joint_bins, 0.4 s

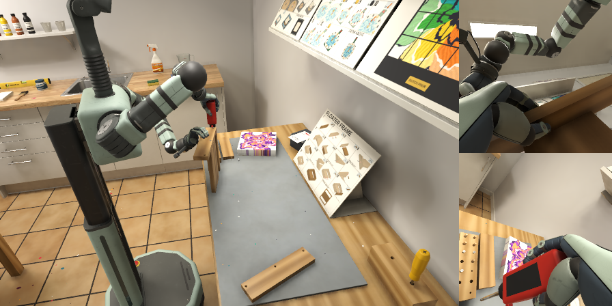R joints 121 6 80 107 58 14 -18, 455 109 298, 9 8 -99, 83 54 13, 25, tips -15 17 98, 24 48 103, 5 62 105, -12 61 102. L joints 43 40 75 108 -61 -30 -128, 384 -16 232, 44 -90 0, -1 0 -100, 12, tips 10 -26 104, 14 -50 104, 2 -51 105, -12 -51 102. Torso joints 833. Base. Camera 154 -1069 816, 26 81 -53, 94 -35 -7

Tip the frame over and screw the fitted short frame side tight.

128 129 128 129 128 128 128 36 128 128 128 128 128 127 128 128 128 128 128 128 128 128 128 128 128 128 128 0 128 128 127 128 128 128 128 128 128 128 128 128 128 128 128 128
